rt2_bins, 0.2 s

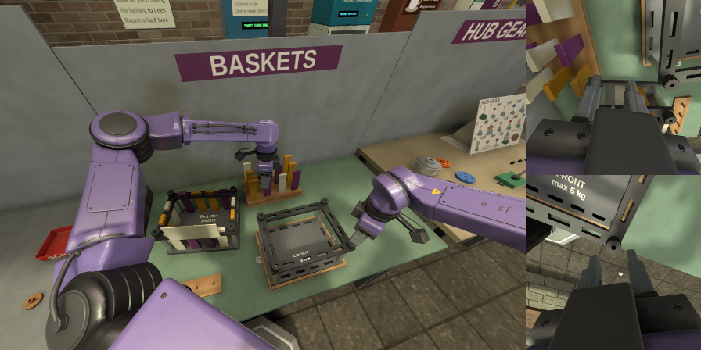R 462 -109 1021, -1 -1 -100, 97 -25 0, 38. L 530 227 1023, -1 0 -100, -93 -37 1, 34. Base. Camera 123 36 1510, 63 31 -71, 45 -90 0

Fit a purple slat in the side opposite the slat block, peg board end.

0 128 128 128 128 128 128 152 149 135 120 128 128 155 162 128 128 128
